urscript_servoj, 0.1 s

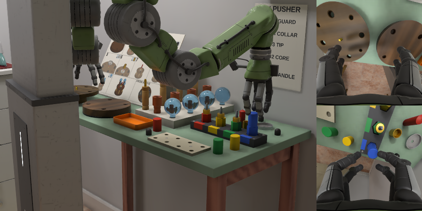R joints -2 -11 46 82 112 157 85, 465 -180 108, 0 0 -100, 87 49 0, 37, tips 18 -26 146, 18 27 146, -18 24 146, -18 -24 146. L joints 69 -31 59 87 66 -155 107, 196 494 109, 0 0 -100, 34 -94 0, 126, tips 18 74 147, 18 -74 147, -18 -74 147, -18 74 147. Torso joints 751. Base. Camera -422 -1125 448, 49 84 -25, 86 -50 0
servoj([-0.0411, -0.1963, 0.8069, 1.4238, 1.9537, 2.7474, 1.4772]) # right
rq_move(179) # right
set_thumb([0.018, -0.026, 0.146]) # right
set_index([0.018, 0.027, 0.146]) # right
set_middle([-0.018, 0.024, 0.146]) # right
set_ring([-0.018, -0.024, 0.146]) # right
servoj([1.2009, -0.5335, 1.0280, 1.5221, 1.1537, -2.7059, 1.8733]) # left
rq_move(0) # left
set_thumb([0.018, 0.074, 0.147]) # left
set_index([0.018, -0.074, 0.147]) # left
set_middle([-0.018, -0.074, 0.147]) # left
set_ring([-0.018, 0.074, 0.147]) # left
set_torso([0.751])
set_base([0.000, 0.000, 0.0000])

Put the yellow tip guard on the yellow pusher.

servoj([-0.0243, -0.3348, 0.8983, 1.4885, 1.8961, 2.8100, 1.4468]) # right
rq_move(180) # right
set_index([0.018, 0.027, 0.147]) # right
set_middle([-0.018, 0.026, 0.146]) # right
set_ring([-0.018, -0.026, 0.146]) # right
servoj([1.2017, -0.5339, 1.0279, 1.5229, 1.1540, -2.7057, 1.8726]) # left
